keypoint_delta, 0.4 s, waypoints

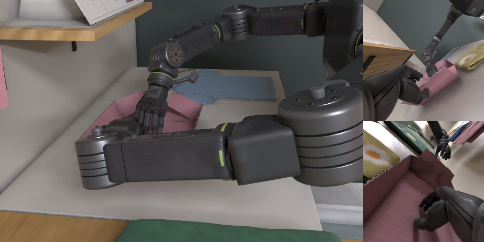R -66 413 966, -3 100 -6, -35 -6 -94, 26, tips 13 20 104, 18 59 105, 4 59 105, -11 59 102, -23 60 92. L -95 342 705, 1 79 61, -1 61 -79, 38, tips 16 -39 100, 17 -90 104, 3 -90 105, -11 -90 102, -23 -88 86. Base. Camera 429, 0 37 93, 100 1 0

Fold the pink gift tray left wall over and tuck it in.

R500507501503501505498500493t499493501r500500500l500500500 L498510486499502498498496505t500500500i500500500m500500500l500500500 B500500500
